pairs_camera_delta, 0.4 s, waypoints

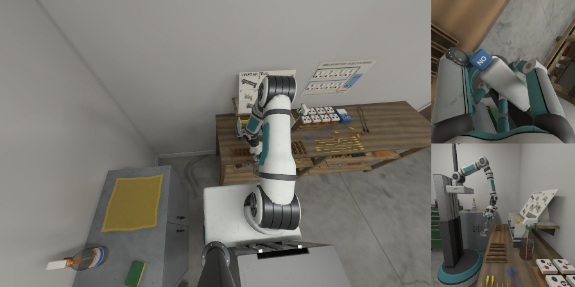R 322 94 1016, 47 63 62, -15 75 -64, 54, tips 0 -55 147, 26 -9 147, 17 24 145, -12 16 145, -19 -7 145. Base. Head -5 58. Camera 1066, 0 -53 -85

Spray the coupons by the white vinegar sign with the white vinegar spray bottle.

position x=-2 y=-4 z=+0 rotation rx=-0.5 ry=+0.5 rz=+0.8 grip=-14 thumb thumb_x=+0 thumb_y=+9 thumb_z=-1 index index_x=-16 index_y=+5 index_z=-8 middle middle_x=+1 middle_y=-7 middle_z=-2 ring ring_x=+2 ring_y=-3 ring_z=-2 little little_x=+7 little_y=-2 little_z=-3 | base forward=+0 left=+0 turn_left=+0.0
